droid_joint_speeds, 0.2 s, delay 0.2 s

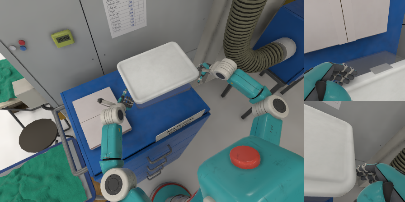R joints 93 76 -76 90 -114 70 -113, 406 -347 123, 24 24 -94, 71 -70 0, 63, tips 10 -8 81, 14 70 82, 3 70 82, -8 70 80, -18 69 68. L joints 85 12 -72 50 -85 49 -27, 520 -34 119, 57 -82 0, 0 0 100, 46, tips 10 -3 82, 14 -59 83, 2 -59 83, -8 -59 80, -18 -60 71. Torso joints 472. Camera 169 144 707, 38 -35 -86, -64 -77 3

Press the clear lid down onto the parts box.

[-0.08, 0.01, -0.03, 0.00, -0.03, -0.10, 0.03, 0.00, 0.000, 0.000, 0.000, -0.003, -0.007, 0.001, 0.000, 0.000, 0.000, 0.000, 0.000, 0.000, 0.000, 0.000, 0.000, 0.02, -0.05, 0.02, -0.12, 0.03, 0.02, -0.08, 0.28, 0.000, 0.000, 0.000, 0.000, 0.000, 0.000, 0.000, 0.000, 0.000, 0.000, 0.000, 0.000, 0.000, 0.000, 0.000, 0.000]
